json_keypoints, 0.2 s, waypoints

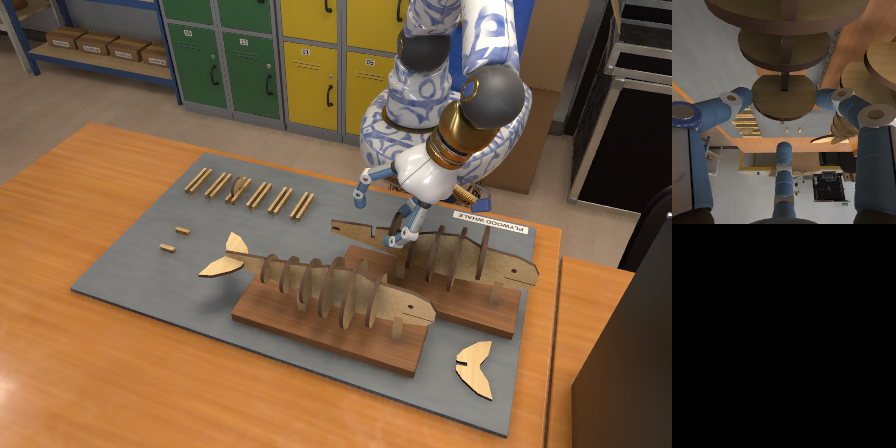R 505 164 160, 11 -44 -89, 94 -24 24, 68, tips 0 -40 146, 33 22 148, -40 23 146. Base. Camera 1045 424 686, -62 -41 -67, -55 84 -1
{"arm": {"points": [491.7, 217.1, 267.1, 463.9, 174.8, 149.8, 546.3, 153.3, 170.8], "thumb": [0.0, -40.1, 145.7], "index": [33.0, 21.8, 147.7], "middle": [-39.6, 23.2, 146.4]}, "base": [0.0, 0.0, 0.000]}

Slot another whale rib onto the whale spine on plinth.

{"arm": {"points": [491.7, 217.0, 258.9, 470.9, 173.2, 143.2, 539.5, 155.3, 160.8], "thumb": [0.0, -35.0, 144.7], "index": [28.6, 16.4, 146.9], "middle": [-38.9, 22.9, 146.5]}, "base": [0.1, 0.9, 0.000]}
